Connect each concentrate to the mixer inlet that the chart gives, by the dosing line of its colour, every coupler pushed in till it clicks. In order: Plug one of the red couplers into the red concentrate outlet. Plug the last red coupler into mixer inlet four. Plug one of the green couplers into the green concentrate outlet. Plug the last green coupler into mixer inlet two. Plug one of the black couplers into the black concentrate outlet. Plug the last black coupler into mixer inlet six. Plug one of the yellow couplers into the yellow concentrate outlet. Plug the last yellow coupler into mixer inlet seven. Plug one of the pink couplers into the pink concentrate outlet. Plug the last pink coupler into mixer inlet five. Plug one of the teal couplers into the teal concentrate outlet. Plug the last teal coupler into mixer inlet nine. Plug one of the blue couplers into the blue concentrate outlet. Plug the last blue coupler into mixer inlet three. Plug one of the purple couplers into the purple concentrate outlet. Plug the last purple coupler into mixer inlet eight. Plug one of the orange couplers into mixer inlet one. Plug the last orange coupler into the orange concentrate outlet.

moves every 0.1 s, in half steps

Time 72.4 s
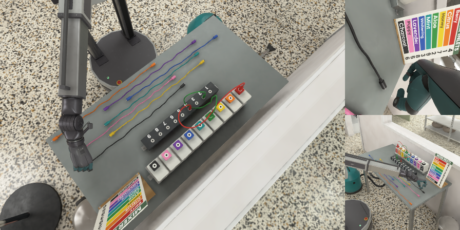C574 R399722249452576456567499426007t517529604i518567606m506536587r492531578l482532570e404674315

R487564487504506500500
R498538498
R502516498
hold
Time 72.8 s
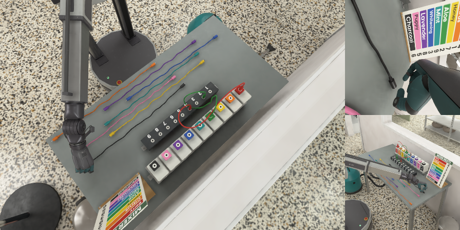C574 R399729249452577458566500425007t517529604i518567606m506536587r492531578l482532570e403681313

hold
R500478500
R502454502498496500500
R504430504496488502500
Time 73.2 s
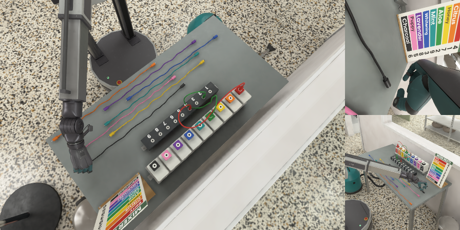C574 R399725249452576457566500425007t517529604i518567606m506536587r492531578l482532570e403678313

R509424513496478502500
R527456538498466502500
R548502562502456500500
R548542558504460500500
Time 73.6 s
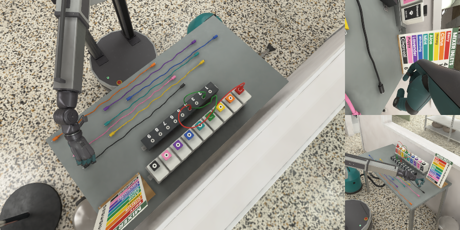C574 R406717257464575445583500445007t517529604i518567606m506536587r492531578l482532570e401670321

R533564541504468498500
R518566521502482498500
R508552507502492498500
R502530500
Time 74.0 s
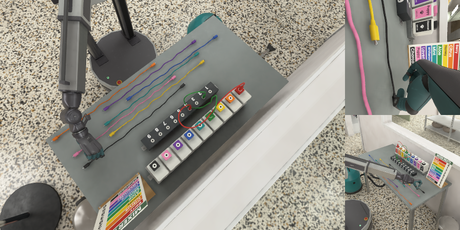C574 R409727261470576442589500454007t517529604i518567606m506536587r492531578l482532570e400680324

hold
hold
R502500500
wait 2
R502480500
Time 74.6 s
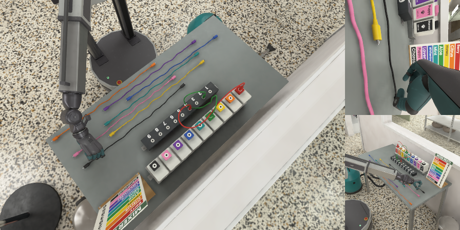C574 R409729261471577443589500455007t517529604i518567606m506536587r492531578l482532570e399681323

R502456500500504500500
R500430496498516502500
R495422488498528502500
R474458466500540500500
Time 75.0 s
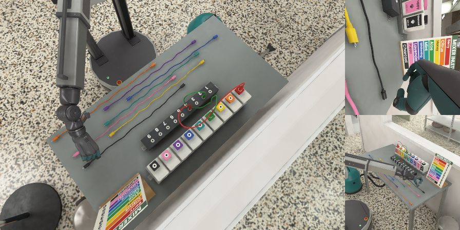C574 R409717260465576445584500446007t517529604i518567606m506536587r492531578l482532570e402670324

R454504442500550500500
R454544440500546500500
R471562458500532500500
R486562479500518500500
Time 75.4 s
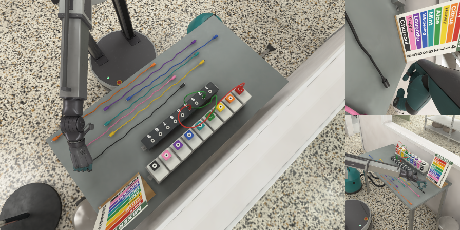C574 R399724250450577460563500422007t517529604i518567606m506536587r492531578l482532570e405675315

R494548494
R500528500
hold
R502502500
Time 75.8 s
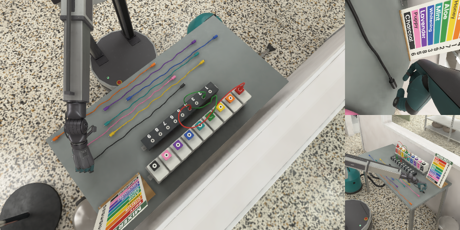C574 R399729250450577460562500422007t517529604i518567606m506536587r492531578l482532570e405681313

hold
hold
R502508500500498500500
R504518500500494500500
R504522500
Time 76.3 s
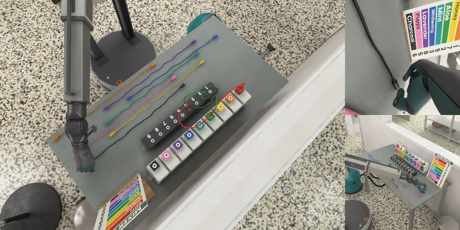C574 R399731250451577459564500423007t517529604i518567606m506536587r492531578l482532570e405683314

R502520500
R502518500
R502518500
R502516500
